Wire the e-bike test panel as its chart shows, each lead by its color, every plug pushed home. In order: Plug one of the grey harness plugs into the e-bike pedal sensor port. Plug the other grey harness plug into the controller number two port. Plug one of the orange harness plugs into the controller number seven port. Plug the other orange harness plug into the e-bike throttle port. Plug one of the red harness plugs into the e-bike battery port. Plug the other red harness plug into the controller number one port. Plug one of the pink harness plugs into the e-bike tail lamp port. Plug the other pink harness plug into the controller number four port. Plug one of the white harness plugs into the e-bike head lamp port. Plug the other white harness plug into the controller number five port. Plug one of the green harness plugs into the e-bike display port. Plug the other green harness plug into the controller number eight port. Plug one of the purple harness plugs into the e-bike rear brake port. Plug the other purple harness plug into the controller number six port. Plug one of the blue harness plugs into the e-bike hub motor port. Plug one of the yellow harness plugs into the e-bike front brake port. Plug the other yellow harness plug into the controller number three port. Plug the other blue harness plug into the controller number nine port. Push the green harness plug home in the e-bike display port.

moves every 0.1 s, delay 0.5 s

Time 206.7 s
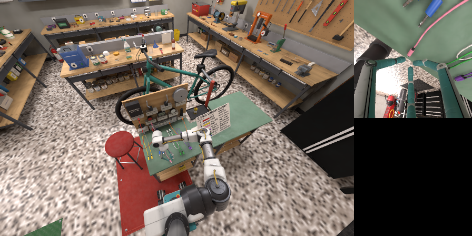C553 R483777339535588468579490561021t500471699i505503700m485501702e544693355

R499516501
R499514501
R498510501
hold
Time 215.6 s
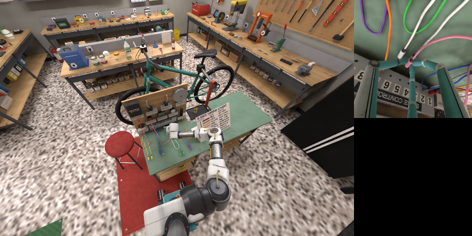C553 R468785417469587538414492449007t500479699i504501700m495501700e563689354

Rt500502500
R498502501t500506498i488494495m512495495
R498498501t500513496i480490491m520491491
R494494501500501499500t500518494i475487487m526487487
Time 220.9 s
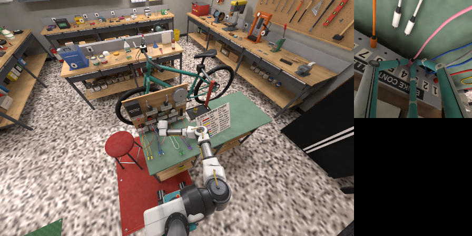C553 R450780427478586546410501456004t500481697i505501700m499501699e540690357

Rt500507500m487507503
Rm485507504
Rm484507505
Rm483506505
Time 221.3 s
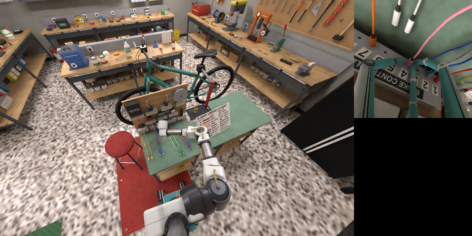C553 R450780427478586546410500455015t500470697i508504700m498502699e540690357

Ri499499500m483505504
Rm484503503
Rm485501502
Rm486500501
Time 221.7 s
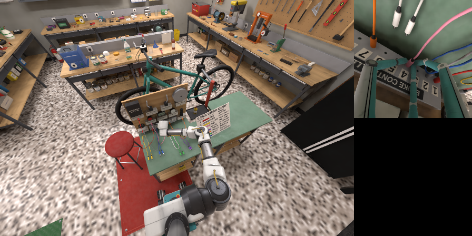C553 R450781427477586546411500455012t500477697i507504699m495504700e541690357

Rm487500501
R497498502m493499501
R498492498
R502486489
R510482478
R522486473498501501500t500499500
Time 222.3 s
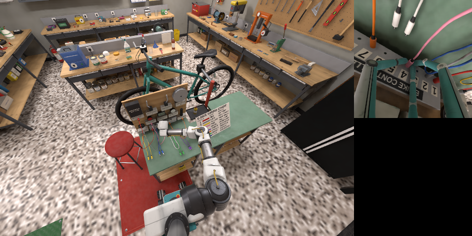C553 R450781427477586546411500455011t500477697i506503700m494503699e541690357

R536496477496500504500t500497501m499500500e561489495
R542505486494500505500t500496502
R537510494493500506500t500496502
R524509498494500505500
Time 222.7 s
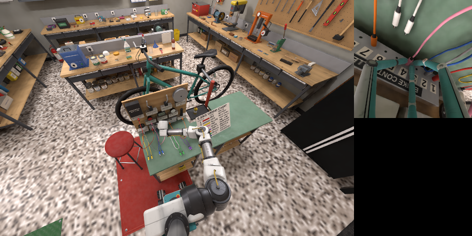C553 R452777423477586546411500455015t500477697i506503700m488502701e546688357

hold
R503504501
hold
hold
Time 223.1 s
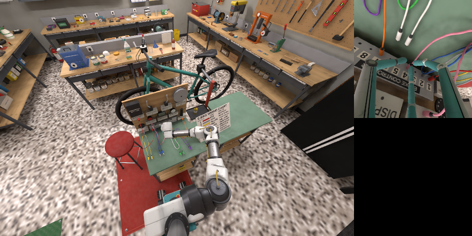C553 R463775416474587543411495455018t500473699i506503700m487502701e561686355

R499508501
R500514500499500499500
R500522500
R501524500
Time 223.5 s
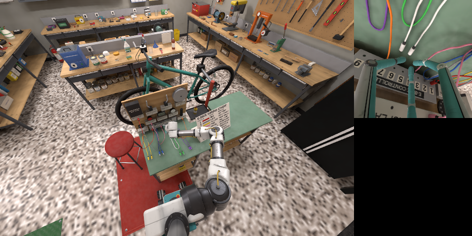C553 R467777415471587539411490456019t500472699i506503700m487502701e564686354

R500523500
R500520500
R499517501
R499514501
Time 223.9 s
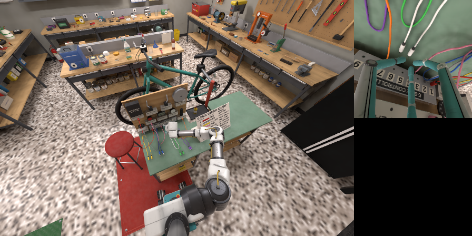C553 R467779415471588539411490456019t500472699i506503700m487502701e564687354

R499510502
hold
Rt500499500
Rt500498501
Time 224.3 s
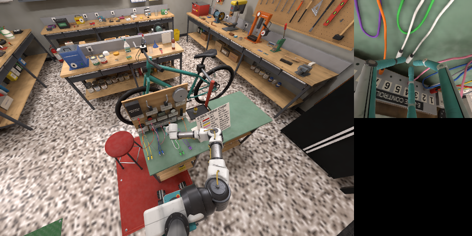C553 R467786415471588538411490456019t500472699i506503700m487502701e563691353

Rt500497501
Rt500496502
Rt500505500i496498500m510500499
hold
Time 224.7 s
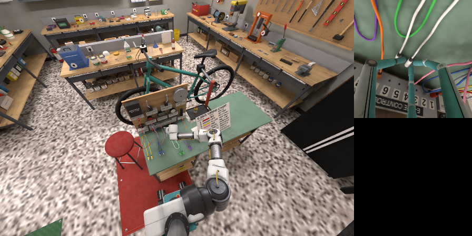C553 R468788415471588539411490456019t500472699i506503700m487502701e562692353

Rt500506500m508499499
R498505501t500505500
R498506501t500505500m504499499
R498507501t500501500
R498508501t500507498i489494495m511495495
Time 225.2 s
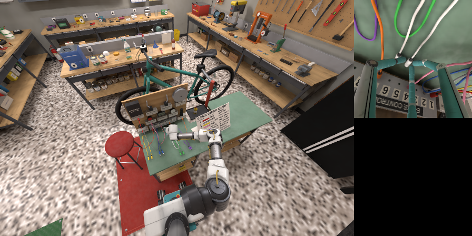C553 R468788415471588539411490456011t500475700i504502700m493502700e562692353

Rt500514495i481489490m520490490
Rt500519493i474486486m527486486
Rm526487487
Rt500517495
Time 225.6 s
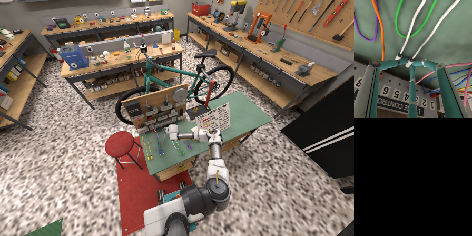C553 R468788415471588539411491456008t500479700i504502700m494502700e562692353

hold
hold
hold
R498504500
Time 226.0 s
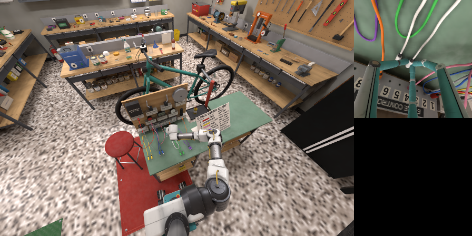C553 R468788416471588539411491456004t500482698i503501699m496501699e562692353

R498503500
R498502500
R498501500
hold
R498499501t500510497i482490491m519491491
R501494503
R504489505t500511497
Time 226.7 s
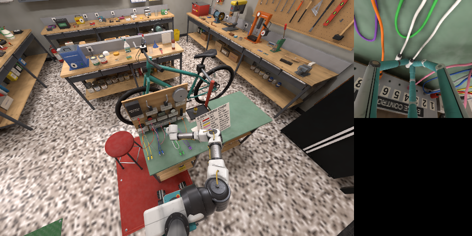C553 R468788415471588539411490456004t500482698i503502699m496501699e562692353

R511487510500499499500
R517488515501498498500
R516493516
R512500513
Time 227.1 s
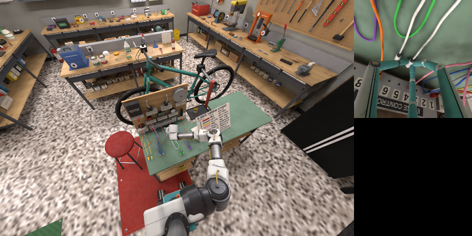C553 R468787415471588538411490456005t500481698i503502699m496501699e563692353

R507507509e515494497
R502510505
hold
hold
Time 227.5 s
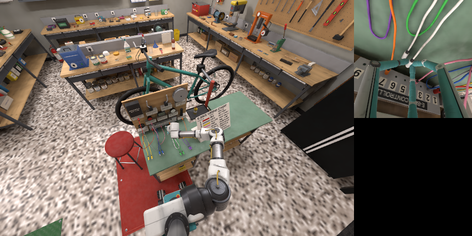C553 R472782418472588539411492454005t500481698i503502699m496501699e566688353

hold
hold
hold
R499503502t500508499i486492494m515493494
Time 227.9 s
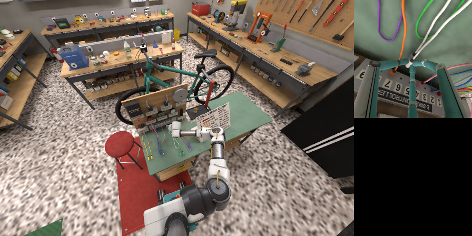C553 R474784420472588539411492454005t500481698i503502699m496501699e566688353

R499504502t500506499i488494495m512495495
R499505502t500504499i490495496m510496496
R499506501t500503499i492496497m509497497
R499506501i493496497m508497497
R499507501t500503499i493497497m507498497
hold
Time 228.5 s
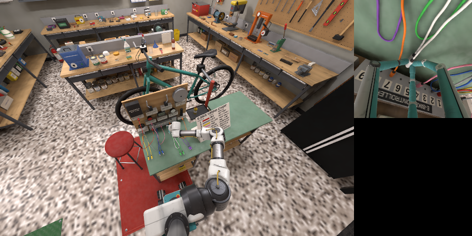C553 R474785420472588539411492454006t500481699i504501700m495501700e566688353

hold
hold
Rt500503500i494496498
Rm508497498
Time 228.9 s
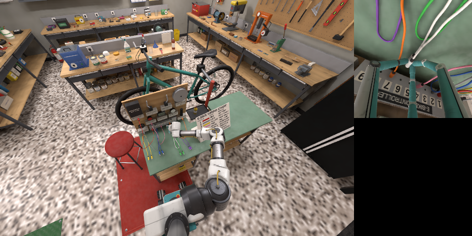C553 R474785420472588539411492454007t500480699i504502700m495501700e566689353

hold
Rm507497498
Rt500503499
Ri493496497m508497497
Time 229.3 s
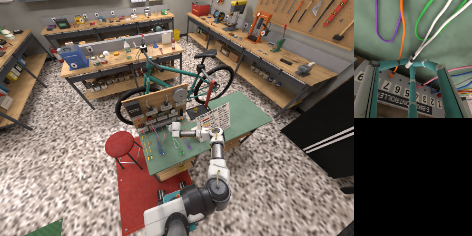C553 R474786420472588539411492454007t500480699i503502700m494502700e566689353

Rt500509498i486492494m515493494
R499503502t500516495i478488489m523488489
R499502501t500519494i475486487m526486487
R499501501
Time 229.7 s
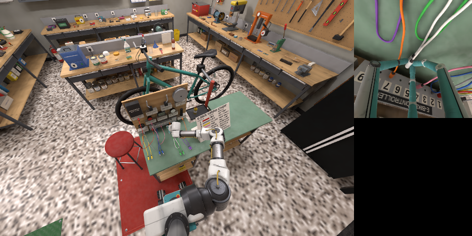C553 R474786420472588539411492454007t500479699i504502700m495502700e566689353

R499496501501500500500t500513496i481489490m521490490
R500489500502501500500t500512496i482490491m519490491
R501480494510504501500
R501472488519507503500
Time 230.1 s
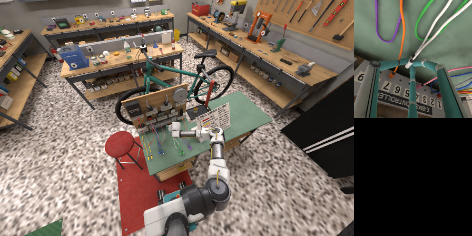C553 R474786420472588539411492454005t500481699i503501700m495501700e566689353

R501470483528510506500t500513496i481489490m520490490
R501470482534512509500t500515496i478488489m523488489
R501468480533511509500t500517495i475486487m526487487e528532472
R502457476520508506500t500518494e527510482
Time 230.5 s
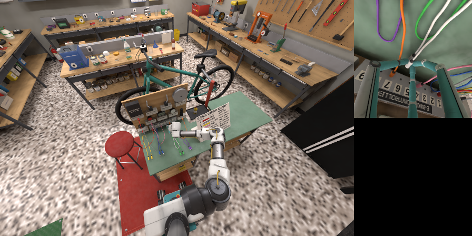C553 R475783420472587541411493455005t500481698i503502700m495501700e568688352

R504444473506504502500e528485493
R506437470496502499500e528469500
R507437468491500497500e526463502
R506436469489500496500e521461504
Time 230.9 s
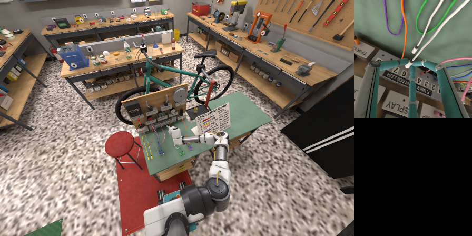C553 R476772416474568568407500464005t500481698i503501700m495501700e576699345

R503435473489500496500e516460506
R499433482491500496500e509458509
R496431490492500496500
R494429494493500497500
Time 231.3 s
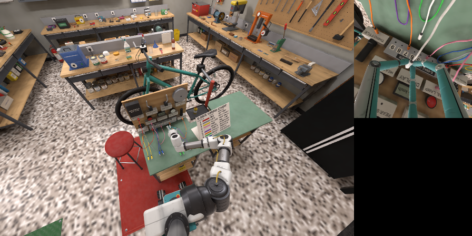C553 R478752407475561575405500469005t500481698i503502700m495501700e583692345

R493428494494500497500
R494428491495500498500t500513496i480488490m522489490
R494428491t500511497i482490491m519490491
R493429494501500500500e499459504
